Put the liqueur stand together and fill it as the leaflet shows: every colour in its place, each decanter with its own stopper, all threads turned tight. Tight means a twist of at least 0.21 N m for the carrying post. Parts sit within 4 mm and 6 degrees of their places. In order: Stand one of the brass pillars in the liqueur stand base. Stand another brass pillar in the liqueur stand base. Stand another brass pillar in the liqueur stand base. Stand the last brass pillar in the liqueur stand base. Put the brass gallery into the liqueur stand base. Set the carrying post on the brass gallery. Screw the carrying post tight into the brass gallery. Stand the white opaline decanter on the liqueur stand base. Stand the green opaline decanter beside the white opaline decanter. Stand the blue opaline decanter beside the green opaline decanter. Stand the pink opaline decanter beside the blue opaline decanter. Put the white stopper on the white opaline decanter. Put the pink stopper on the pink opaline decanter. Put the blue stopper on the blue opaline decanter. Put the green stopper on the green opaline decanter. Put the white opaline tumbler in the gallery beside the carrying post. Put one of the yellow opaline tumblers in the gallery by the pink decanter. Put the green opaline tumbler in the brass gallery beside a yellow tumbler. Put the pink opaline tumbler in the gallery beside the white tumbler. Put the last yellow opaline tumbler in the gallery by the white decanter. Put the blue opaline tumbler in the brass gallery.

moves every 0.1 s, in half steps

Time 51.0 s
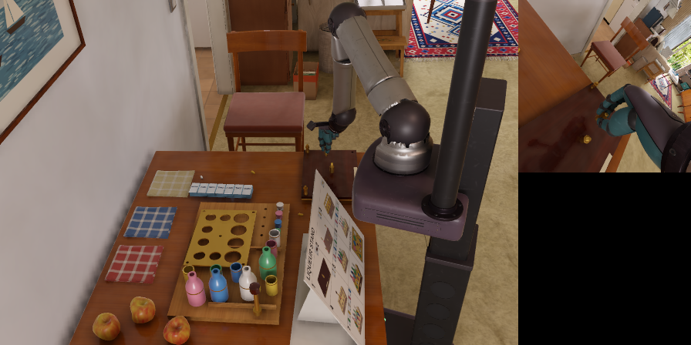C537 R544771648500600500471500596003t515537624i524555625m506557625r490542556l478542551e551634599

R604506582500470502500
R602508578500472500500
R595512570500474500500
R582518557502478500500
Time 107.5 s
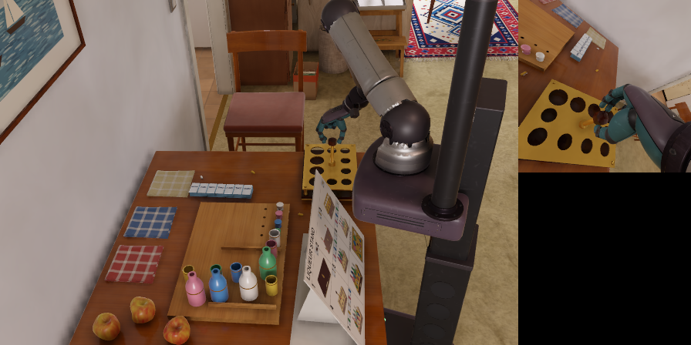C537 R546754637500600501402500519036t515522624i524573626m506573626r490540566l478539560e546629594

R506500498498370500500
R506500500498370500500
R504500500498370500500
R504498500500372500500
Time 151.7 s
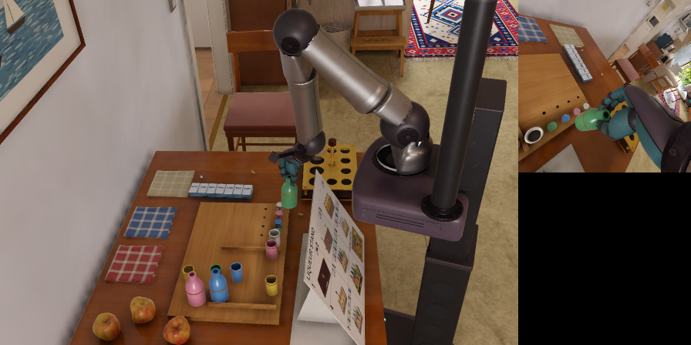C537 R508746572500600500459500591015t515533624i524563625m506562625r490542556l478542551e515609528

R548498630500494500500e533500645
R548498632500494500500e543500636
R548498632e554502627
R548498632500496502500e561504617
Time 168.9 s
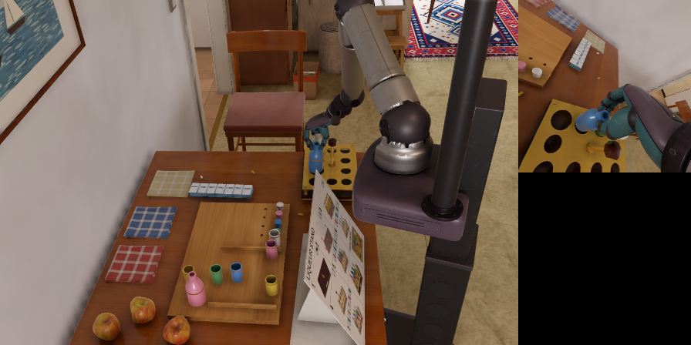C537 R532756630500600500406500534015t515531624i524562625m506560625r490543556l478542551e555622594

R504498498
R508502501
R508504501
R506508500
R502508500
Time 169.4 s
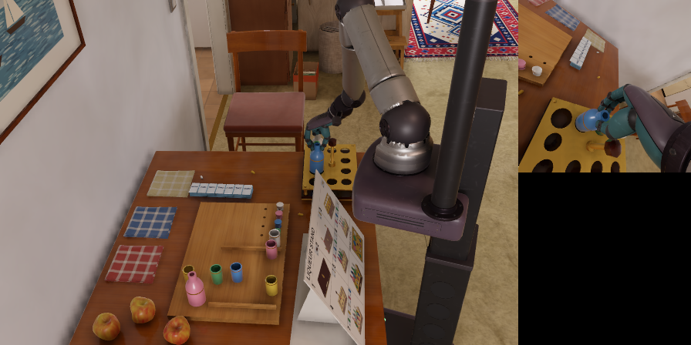C537 R533757630500600500406500534015t515531624i524562625m506561625r490543556l478542551e555623594

R500508498
R500508498
R500510496
R500510496
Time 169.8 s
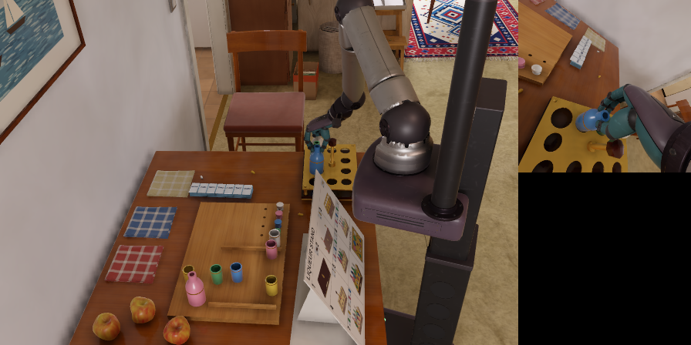C537 R533759630500600500406500534015t515531624i524562625m506561625r490543556l478542551e555624596

R500510498
R500510498
R502510498
R502510498
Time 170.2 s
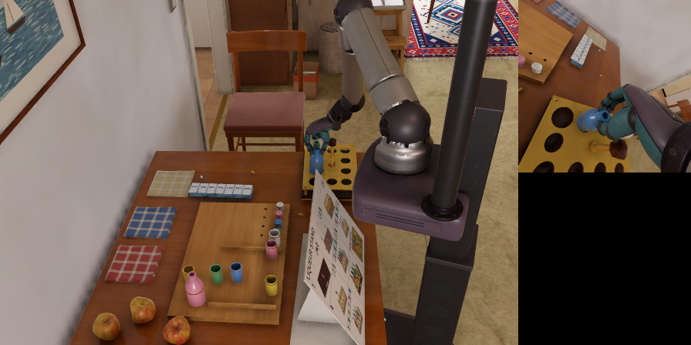C537 R533761630500600500406500534015t515531624i524562625m506561625r490543556l478542551e555626597

R500510498
R500510498
R500510496
R500510496
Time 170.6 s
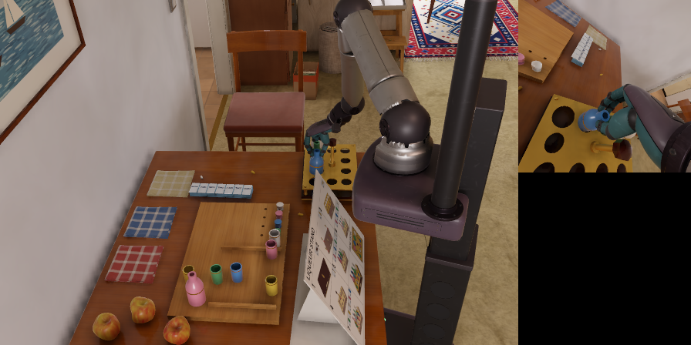C537 R533763630500600500406500534015t515531624i524562625m506561625r490543556l478542551e555628598

R500510496
R500510498
R500510498
hold
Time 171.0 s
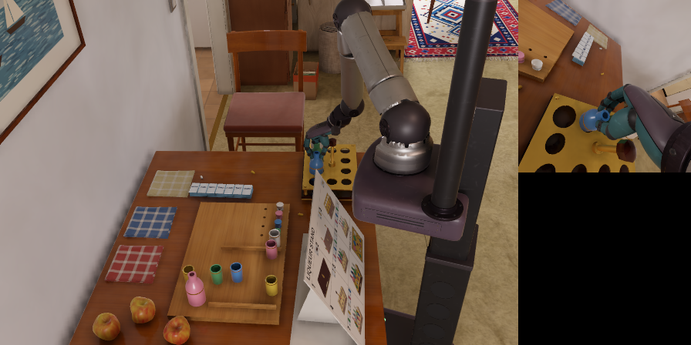C537 R533765630500600500406500534015t516531624i524562625m506561624r490543556l478542551e554630599

R502496498
Ri498493498m500493497
hold
hold
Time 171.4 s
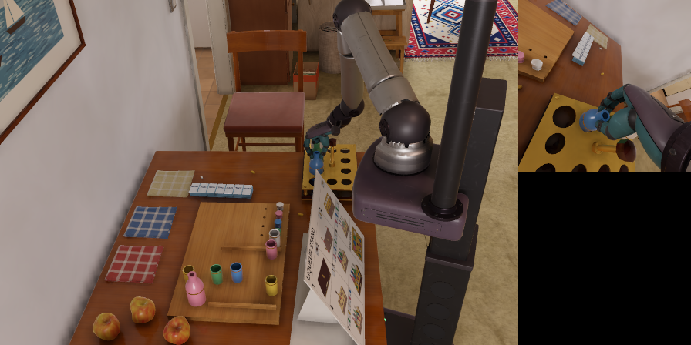C537 R533765630500600500406500534015t516531624i524562625m507561624r490543556l478542551e554630598

hold
hold
Rt501509498i499495499m499495498
Rt500503499i500499499m500498499
R502494498t500499500i500501500m500501500
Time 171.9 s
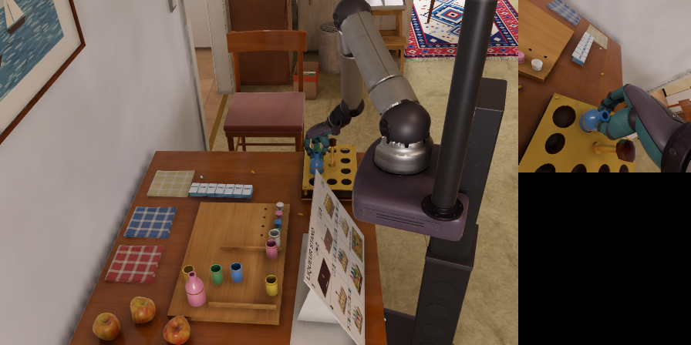C537 R533765630500600500406500534016t516530624i524562625m506561625r490543556l478542551e554630598

R500488496t500497500i500503500m501504500
R495470488t500495500i500506500m500506500
R486454475t500489500i500511500m500512500r500499502l500500503
R468448449500498500500t500492500i500509500m500509501r500498506l501498505
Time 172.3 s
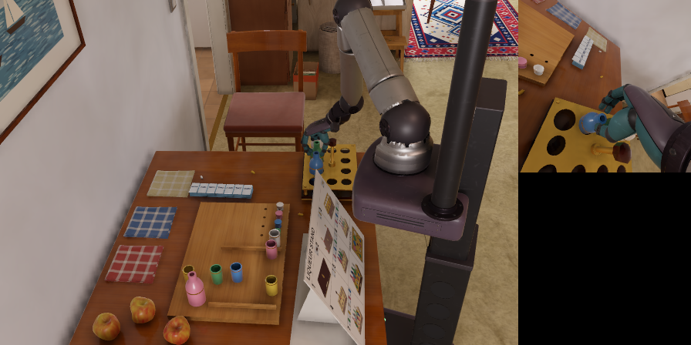C537 R531760628500600501406500534033t515523624i524571625m507570625r490542557l478542552e554626596

R450452424500496500500i500505500r500498505l501498506
R435464403r500497504l500499503
R428474392498496500500r500498503l500500502
R427484388498496500500m499500500r500499503l500500502
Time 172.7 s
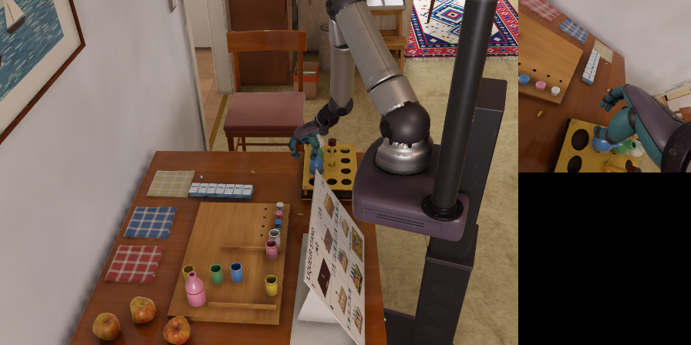C537 R520754612500600500405500532038t515520624i524574625m507573625r490539563l478540557e549617588

R425488388500496500500
R427492388500496500500
R427494388500496500500r500501501l500499501
R427496388500494500500r500501501
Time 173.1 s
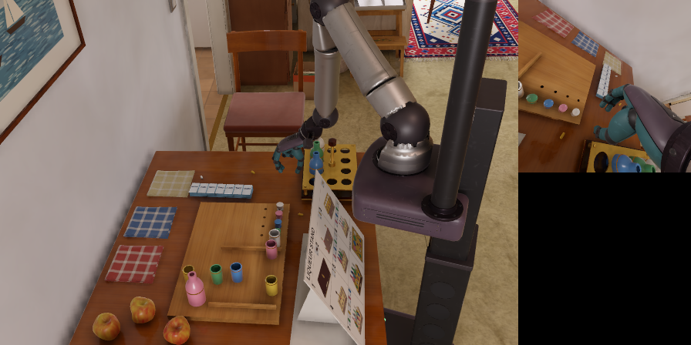C537 R508753595500600500405500530038t515520624i524574625m506573625r490539564l478540559e538614578

R425498388r500501501
R424498390500496500500r500500501
R424498390500496500500l501500500
R426498390500496500500
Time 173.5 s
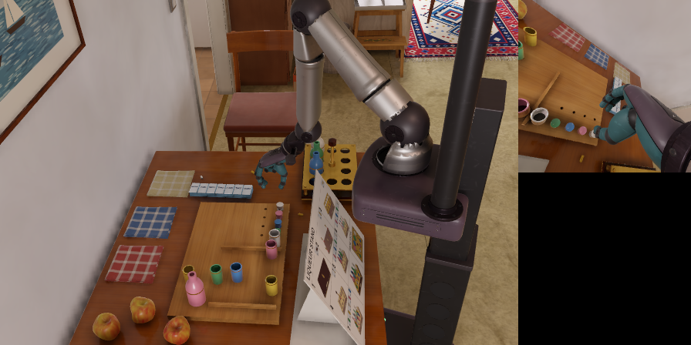C537 R495752575500600500404500527038t515520624i524574625m506573625r490540566l478539559e525613565

R427500388500496500500
R427500388500496500500
R426498390500494500500
R426498390
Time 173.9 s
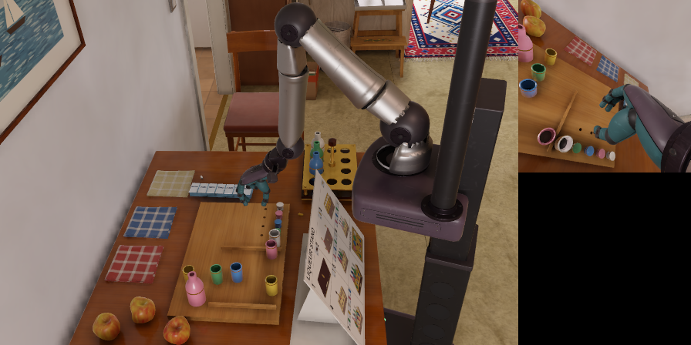C537 R480752553501600500403501524038t515520624i524574625m506573625r490540566l479539559e516613548

R426498390500496502500
R426498390500496502500
R424498390500496502500
R424498390500496500500
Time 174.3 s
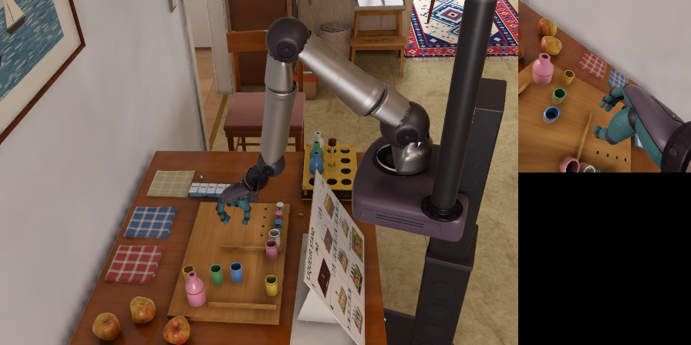C537 R466752534500600500402500522038t515520624i524574625m506573625r490540566l479539559e511614530

R426500390500496500500
R426502392500496500500
R428504392500496500500
R428504392500496502500
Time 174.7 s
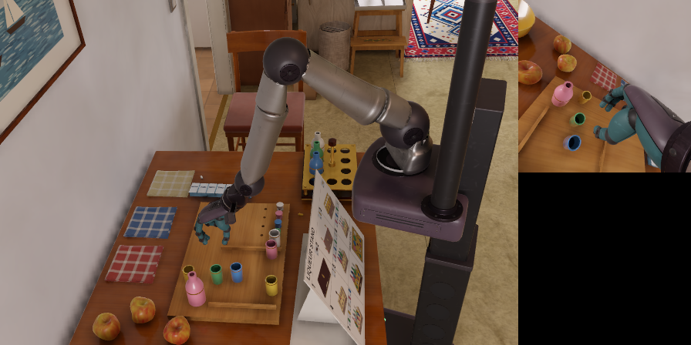C537 R453753515501600500402501520038t515520624i524574625m506573625r490540566l479539559e510618511

R430508396500494502500
R437512407
R446518422
R462524443500498500500
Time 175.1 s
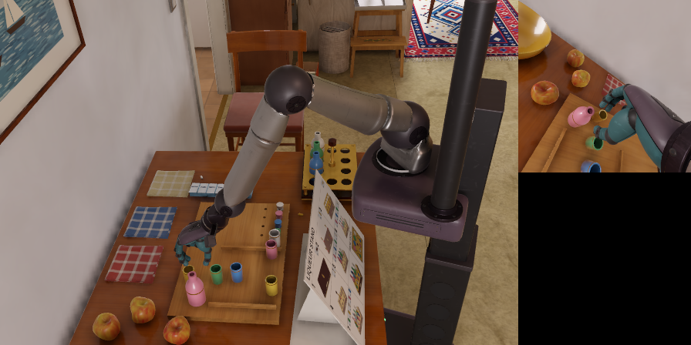C537 R442756498500600500402500518038t515520624i524574625m506573625r490540566l479539559e510625493

R477528462
R489520483
R496510494
hold
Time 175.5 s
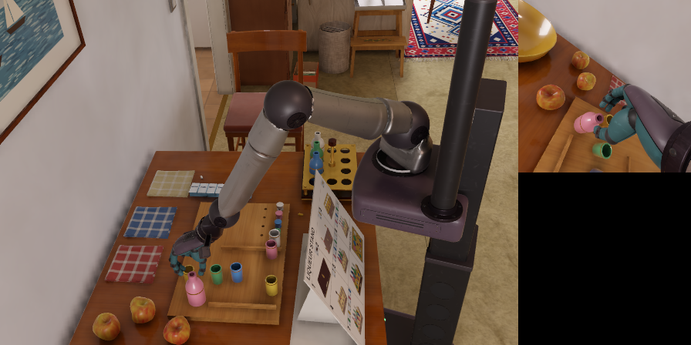C537 R439759495500600500401500517038t515520624i524574625m506573625r490540566l479539559e510630488

hold
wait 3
R504498504
hold
hold
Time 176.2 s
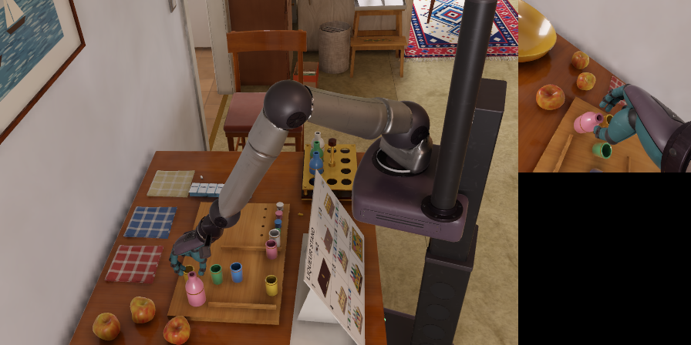C537 R439759495500600500401500517038t515520624i524574625m506573625r490540566l479539559e510630488

hold
R502518502t500506500i500494500m500494500
R502536502t500512500i500488500m500488500
R502542504t500512500i500488500m500488500
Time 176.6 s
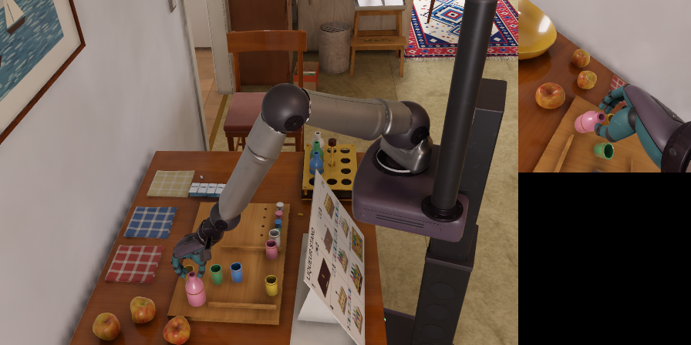C537 R439763495500600500401500517023t515527624i524566626m506565626r490540566l479539559e508633488

R502530502t500503499i500498499m500498499
Rt500508498i499497499m500497498r500501498l500500499
R504504500t501515495i499494498m500494497r500500497l500500497
Rt502519494i499491498m500491497
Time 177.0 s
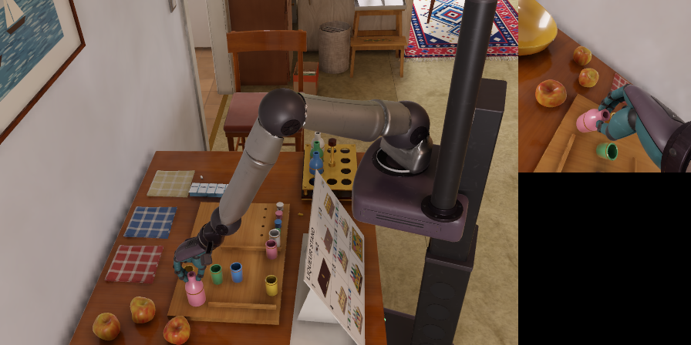C537 R439766495500600500401500517016t515532624i524563625m506562624r490540564l479539557e506635489

Rr500500497
Ri498491497m500492497r500500497l501501498
Rl501501498
Rr500500497l501501498
R502498502l500500498
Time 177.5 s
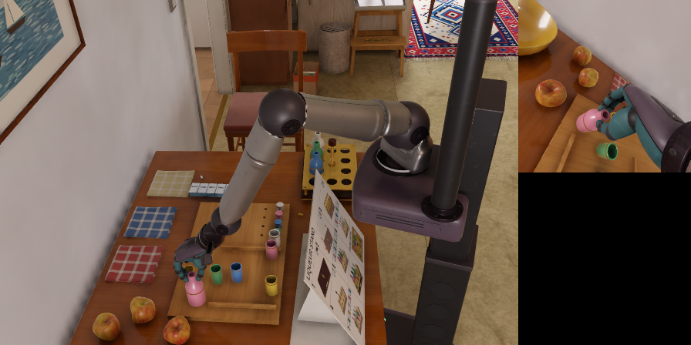C537 R439766495500600500401500517015t515532624i523562625m506561624r491540561l479540555e506635489

R504478502r499501497l500500498
R508452507
R518422522l500501498
R535408543500502500500
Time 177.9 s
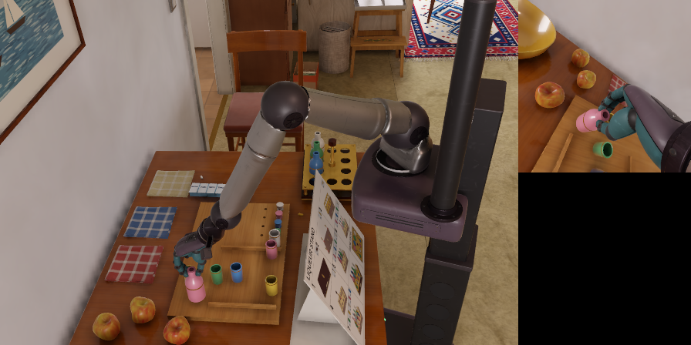C537 R440760496500600500401500517015t515532623i523562625m506561625r490541558l479541552e509630490

R551412566r500501499
R564428583500504500500
R573448594500504500500
R578462598500504500500r500501499l500501499
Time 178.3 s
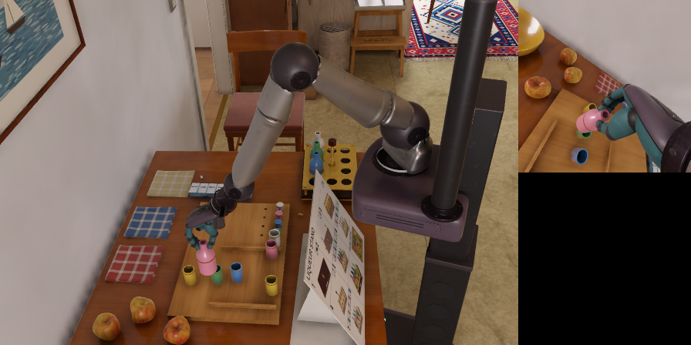C537 R450747509500600500402500519015t515532623i523562625m506561625r490542557l479541551e514615502

R582472601500504500500
R582480603500504500500
R582488605500504500500
R582492605500504500500
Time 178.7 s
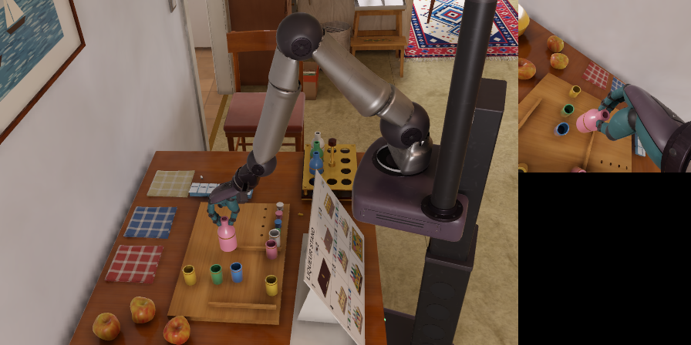C537 R464743527499600500402499521015t515532623i523562625m506561625r490542556l478542551e517607521

R582496605500504500500
R584496605500504498500
R584498605498504498500
R584498603498504500500
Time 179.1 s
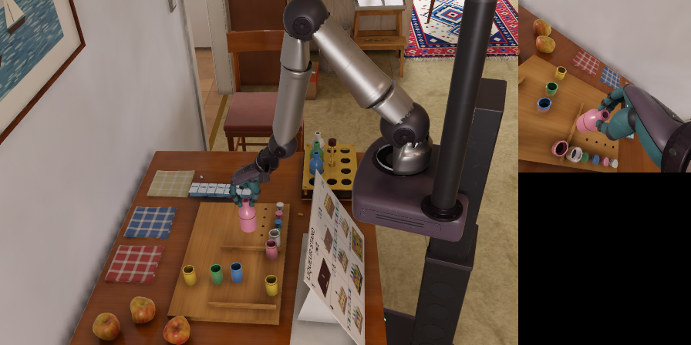C537 R478742546500600500403500524015t515532623i523562625m506561625r490542556l478542551e522605538

R582498605500504500500
R582498605500506500500
R582498605e550498584
R584498605500506500500e558500583
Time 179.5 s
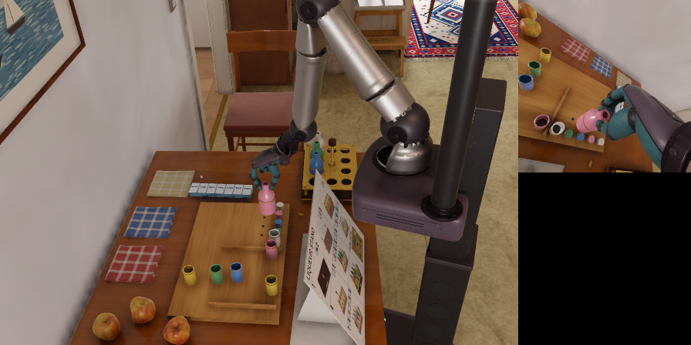C537 R492742564500600500404500527015t515532623i523562625m506561625r490542556l478542551e530604555

R584500605e564502581
R584500605500504500500e570504580
R582502605500504500500e572506574
R582502603500504500500
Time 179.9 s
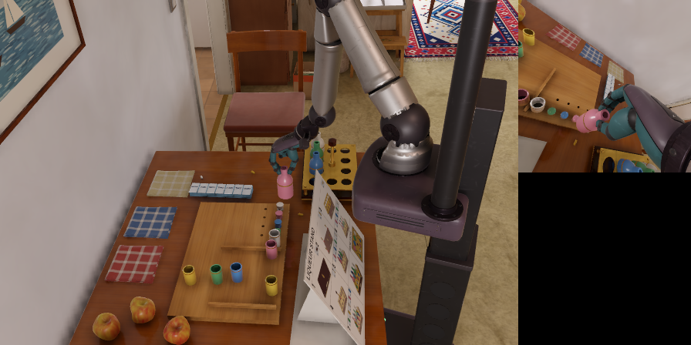C537 R506743582500600500404500529015t515532623i523562625m506561625r490542556l478542551e541604569

R582506603500504500500
R582510603500504500500
R580518601500506500500
R577526594
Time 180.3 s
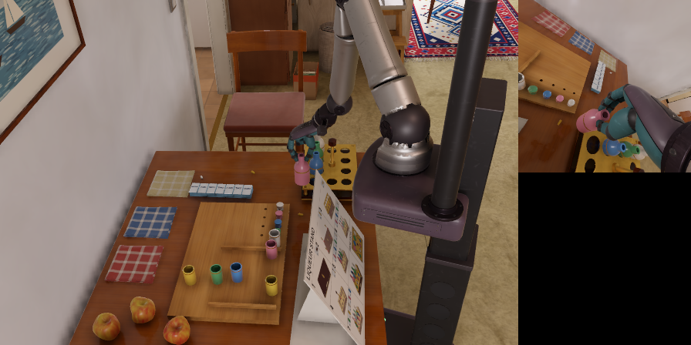C537 R520745601500600500405500532015t515532623i523562625m506561625r490542556l478542551e554607580

R566534581500504500500
R553540564
R535544543
R520542524
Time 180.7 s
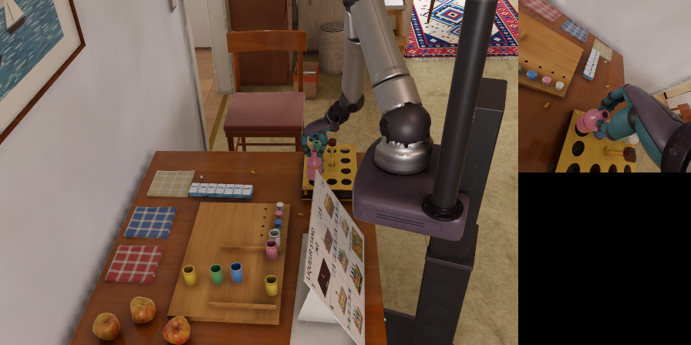C537 R530751612500600500406500533015t515532623i523562625m506561625r490542556l478542551e559614589

R509528509
hold
hold
hold
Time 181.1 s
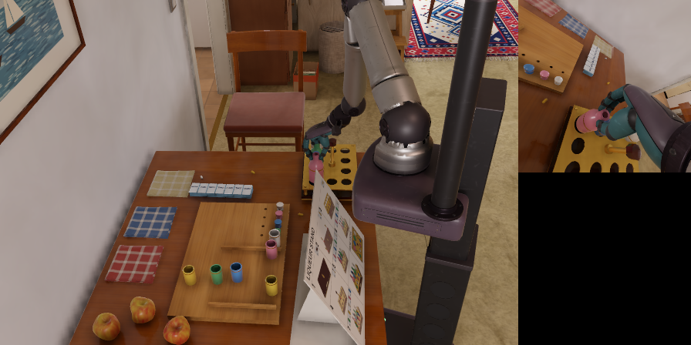C537 R531756615500600500406500533015t515532623i523562625m506561625r490542556l478542551e559618592

hold
R500498498
hold
R498498496
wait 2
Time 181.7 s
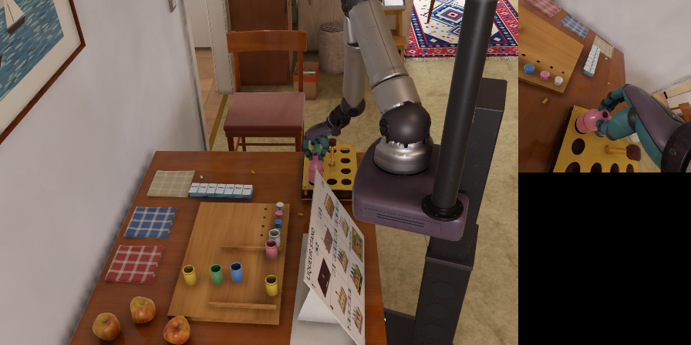C537 R531756614500600500406500533015t515532623i523562625m506561625r490542556l478542551e559618592

hold
R502498498
R502502496
R502504496
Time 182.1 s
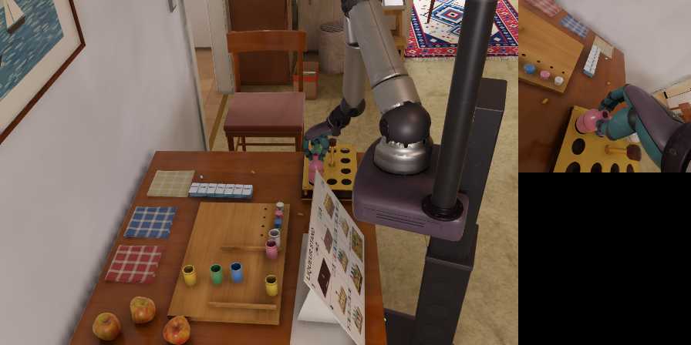C537 R531756614500600500406500533015t515532623i523562625m506561625r490542556l478542551e559618592

R500506496
R500508498
R500510498
R502510498
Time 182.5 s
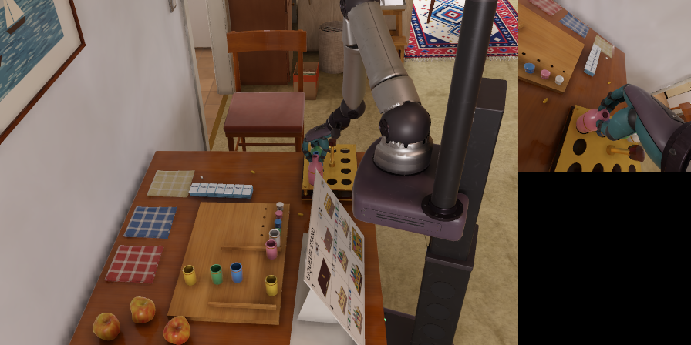C537 R531758614500600500406500533015t515532623i523562625m506561625r490542556l478542551e558619593

R502510498
R502510498
R502510498
R502510498
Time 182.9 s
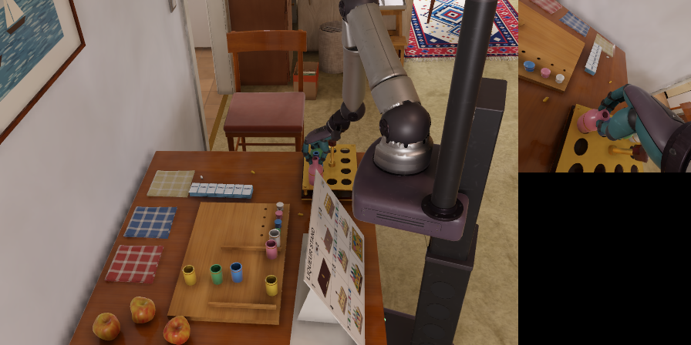C537 R531760614500600500406500533015t515532623i523562625m506561625r490542556l478542551e558621594

R502510498
R502510498
R502510498
R502510500
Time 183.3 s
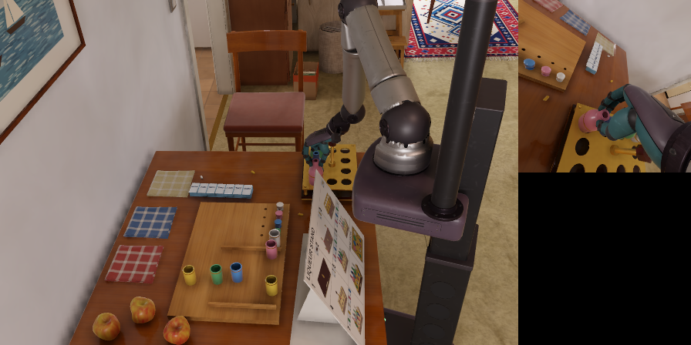C537 R531762614500600500406500533015t515532623i523562625m506561625r490542556l478542551e557623596

R502510500
R502510498
R502510498
R500510498
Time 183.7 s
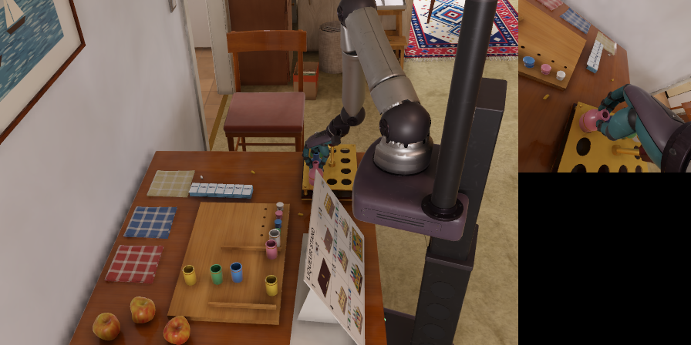C537 R531764614500600500406500533015t515532623i523562625m506561625r490542556l478542551e557626597

R500510498
R502510498
R502506498
R500498498
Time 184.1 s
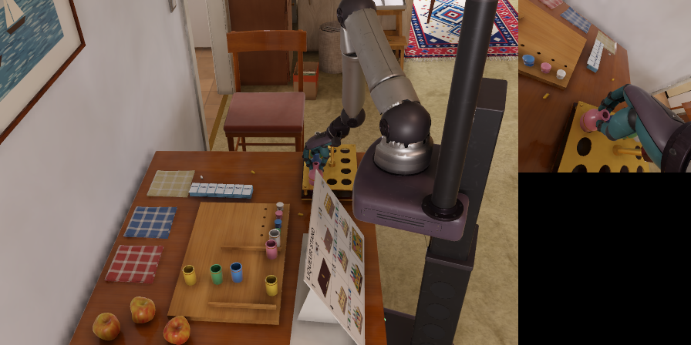C537 R531765614500600500406500533015t515532623i523562625m506561624r490542556l478542551e557627598

R500496498
hold
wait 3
Rt501511497i500494498m499495498
R502496498t500502500i500499500m500499500
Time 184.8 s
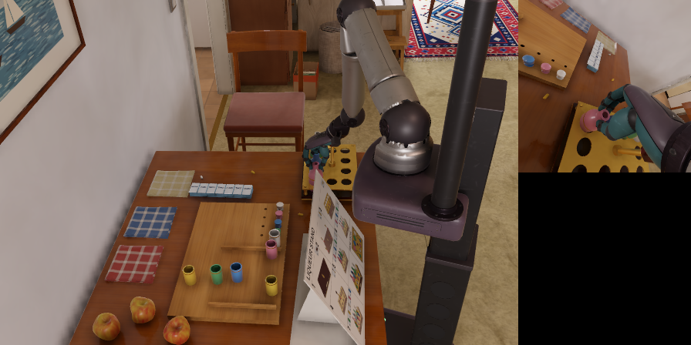C537 R531765614500600500406500533015t515532623i524562625m506561625r490542556l478542551e557627597

R502494498t500498500i500502500m500502500
R500486496t500497500i499504500m501504500
R496468494t500494500i500507500m500508500r500500501l500500501
R487450485t500490500i500509500m500512500r500500503l500498504
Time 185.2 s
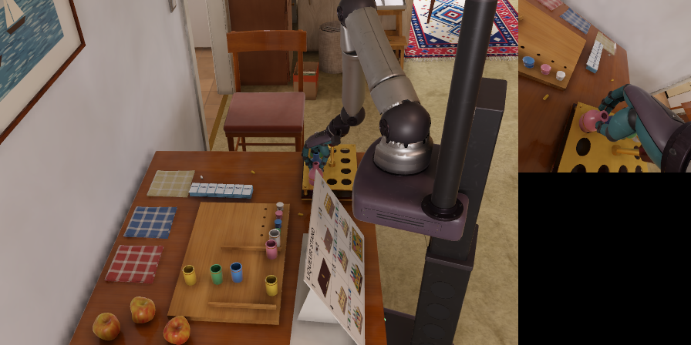C537 R531763614500600500406500533023t515528624i523566625m506565625r490542556l478542551e557625596

R462442467t500492500m500509500r500499504l500499503
R438446447m500504500r500498507l500499504
R413462429r500500504
R404480420r500500504l501498504
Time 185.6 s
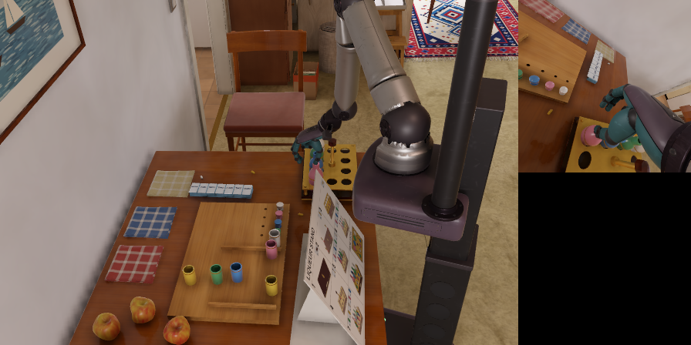C537 R522754607500600500406500533038t515521624i524573625m506574625r490541563l478541555e553616588

R402506418r500500502l501498503
R406530420r500499503l501499503
R421562434
R438584449
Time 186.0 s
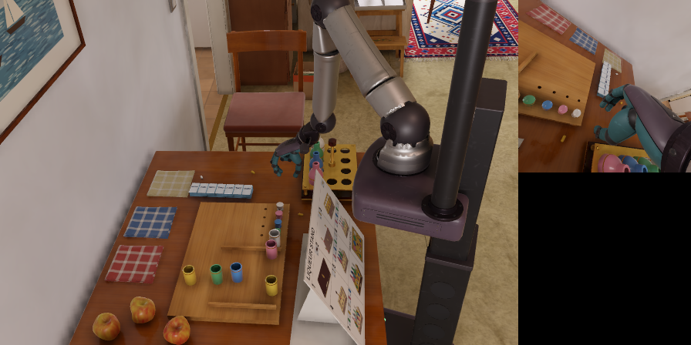C537 R505758593500600500406500533038t515520624i524573625m506573625r490540566l479539559e536619582

R460594467
R479592480
R493576489
R498560494
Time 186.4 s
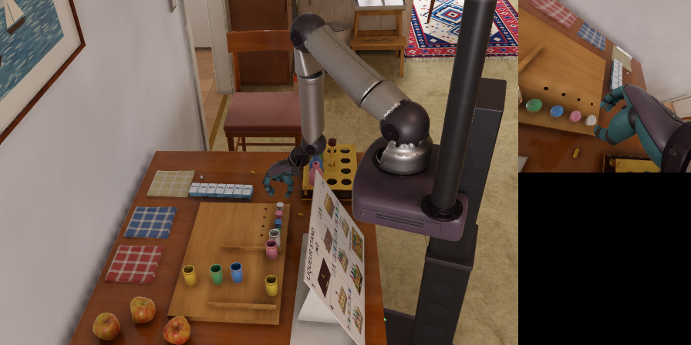C537 R499774589500600500406500533038t515520624i524573625m506573625r490540566l479539559e524635584

R500534498
hold
hold
hold
hold
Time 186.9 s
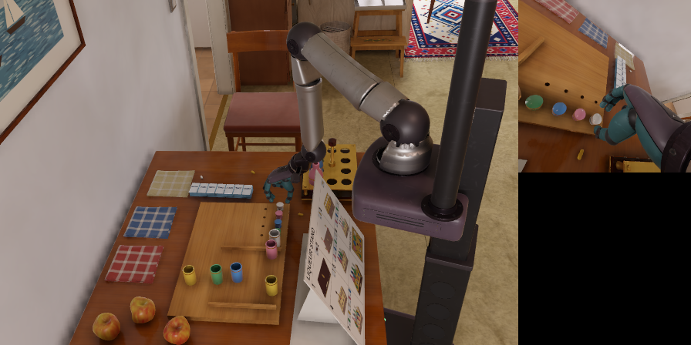C537 R499779588500600500406500533038t515520624i524573625m506573625r490540566l479539559e523640585

hold
R500520498t500505500i500495500m500495500
R502538498t500511500i500489500m500489500
R502542498m500489500
R502530500t500502500i499500500m500499500
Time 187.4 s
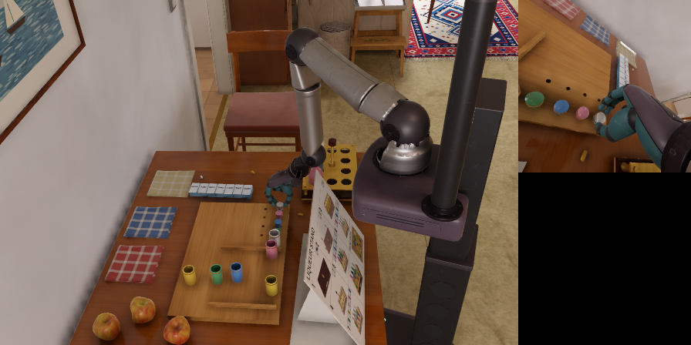C537 R499784588500600500406500533021t515529624i524564625m506564625r490540566l479539559e521645586

R502516500t501505499i499499499m500498499r500500498l500500498
Rt501510497i499497499m500497498r500500497
Ri500495499l501500497
Rm500496499r500500497
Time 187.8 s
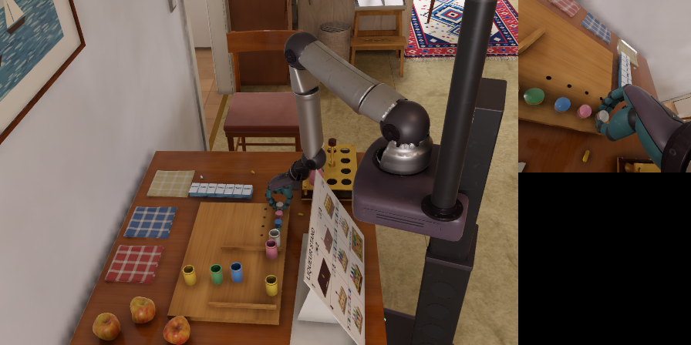C537 R499786588500600500406500533018t515531623i523564625m506564624r490540563l479539557e521647586

Rt500504500i500498500m500498500r500500497l501501498
Rl500500498
Rt500504499r500500497l500500498
R500496498t500507498i500497499m500496499l500500498
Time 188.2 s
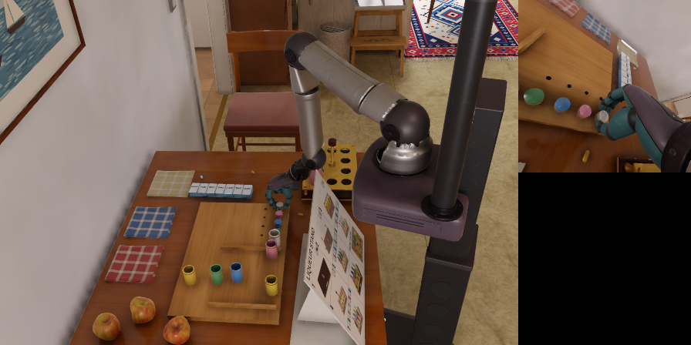C537 R499786588500600500406500533019t515530624i523564625m506564625r490540560l479539554e521647586

R500478500t501509498i500496499r500501497l500501498
R502452500t500506499i500497499m500497499l500501498
R504420506
R507400513r499501499l500501499
